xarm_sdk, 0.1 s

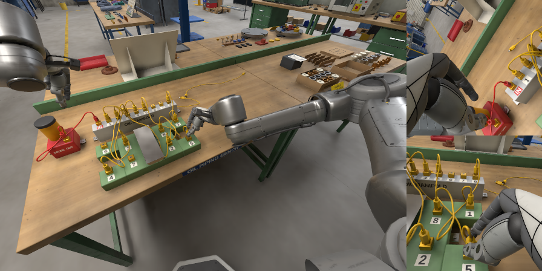R 595 -24 88, -1 48 -88, 100 8 3, 1, tips 16 38 135, 18 62 137, 7 49 68, -11 47 60. L 622 351 253, -6 30 -95, -98 -17 0, 12, tips 15 -30 134, 17 -71 135, 7 -46 80, -11 -43 71. Base. Head -9 46. Camera 135 -11 536, 69 -11 -72, -15 -99 0
right.set_servo_cartesian([594.8, -24.2, 87.9, 178.2, -28.9, 95.2])
right.set_gripper_position(12)
right.move_thumb(16.4, 37.8, 134.6)
right.move_index(18.4, 61.8, 136.6)
right.move_middle(6.9, 49.1, 67.6)
right.move_ring(-10.8, 46.7, 60.4)
left.set_servo_cartesian([622.5, 350.5, 253.2, 179.8, 17.8, -80.1])
left.set_gripper_position(100)
left.move_thumb(15.2, -30.1, 134.0)
left.move_index(16.5, -70.7, 135.1)
left.move_middle(7.1, -46.5, 79.5)
left.move_ring(-10.9, -43.4, 71.2)
base.move(0.0, 0.0, 0.0)
head.move(-8.7, 45.9)

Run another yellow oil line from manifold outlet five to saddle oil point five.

right.set_servo_cartesian([594.6, -24.5, 82.7, 178.2, -28.9, 95.2])
right.set_gripper_position(0)
right.move_thumb(18.3, 57.6, 127.8)
right.move_index(20.4, 40.8, 127.6)
right.move_ring(-10.7, 46.2, 59.9)
left.set_servo_cartesian([622.4, 350.3, 253.2, 179.8, 17.8, -80.1])
left.set_gripper_position(101)
left.move_thumb(15.5, -30.2, 134.0)
left.move_index(16.4, -70.3, 135.0)
left.move_middle(7.0, -46.6, 79.8)
left.move_ring(-10.9, -43.3, 70.9)
base.move(-0.1, 0.1, 0.0)
